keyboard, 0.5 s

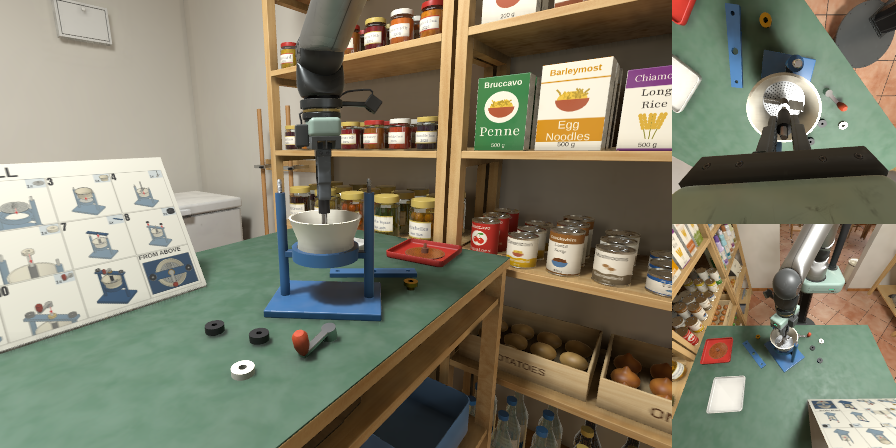R -23 85 621, 0 100 0, 15 0 -99, 18. Base. Camera 292, 0 22 97, 100 2 0

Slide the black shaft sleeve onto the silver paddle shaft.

> f22 x18
